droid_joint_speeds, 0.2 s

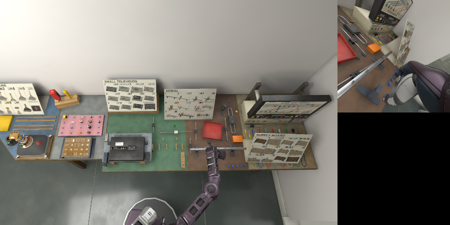R joints 87 33 -104 51 60 -75 93, 648 -339 919, 0 0 -100, 42 -91 0, 27, tips 13 12 105, 13 66 106, 5 37 63, -8 34 56, -18 33 50. Torso joints 665. Base. Camera 141 -98 2472, 41 13 -90, 33 -94 1

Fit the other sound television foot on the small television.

[-0.01, 0.00, 0.00, -0.02, 0.01, 0.02, -0.02, 0.66, 0.000, 0.000, 0.000, 0.000, 0.000, 0.000, 0.000, 0.000, 0.000, 0.000, 0.000, 0.000, 0.000, 0.000, 0.000, 0.000, 0.000, 0.002, 0.00]
